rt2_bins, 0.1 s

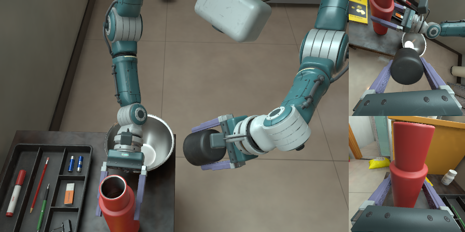R 428 -257 172, 95 -7 -30, -7 -100 1, 73. L 316 -75 273, -31 -51 -81, -83 -27 49, 72. Camera 680 -139 876, -60 0 -80, -2 100 2

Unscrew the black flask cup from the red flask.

0 128 126 122 128 128 128 64 126 128 127 127 131 128 64
